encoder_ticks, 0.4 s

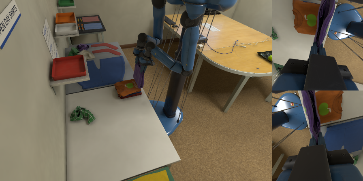R joints -37 -17 138 -5 -111 -55, 298 -72 254, 18 4 -98, 98 -1 18, 9. L joints -38 -16 137 -4 -111 -55, 300 63 254, 18 -5 -98, -98 1 -18, 9. Torso joints 814. Base. Camera 726 1040 1023, -26 -68 -68, -94 33 3
1627,1858,3618,1996,781,1425,9,1616,1869,3609,2000,783,1426,9,814,0,0,2048

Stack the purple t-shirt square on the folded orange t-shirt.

1644,1865,3599,2020,771,1420,0,1630,1875,3590,2020,773,1422,4,814,0,0,2048
